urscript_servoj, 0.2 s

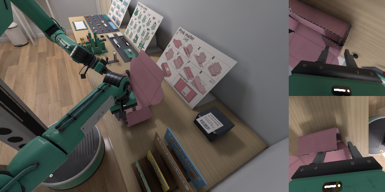R joints 20 44 -46 108 40 -84 -48, 484 -266 44, 12 1 -99, -99 -5 -12, 68. L joints 15 23 -65 110 -16 -65 86, 481 2 67, 72 -23 -65, -4 93 -38, 49. Torso joints 825. Base. Camera 421 -621 569, 26 63 -74, 94 -32 5
servoj([0.3537, 0.7722, -0.8098, 1.8855, 0.6927, -1.4631, -0.8293]) # right
rq_move(98) # right
servoj([0.2630, 0.3949, -1.1259, 1.9268, -0.2842, -1.1280, 1.5037]) # left
rq_move(142) # left
set_torso([0.825])
set_base([0.000, 0.000, 0.0000])

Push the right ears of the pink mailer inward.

servoj([0.3714, 0.7641, -0.8224, 1.8832, 0.7086, -1.4863, -0.8566]) # right
rq_move(59) # right
servoj([0.2643, 0.3940, -1.1276, 1.9229, -0.2805, -1.1319, 1.4999]) # left
rq_move(143) # left
set_base([0.000, 0.000, 0.0001])
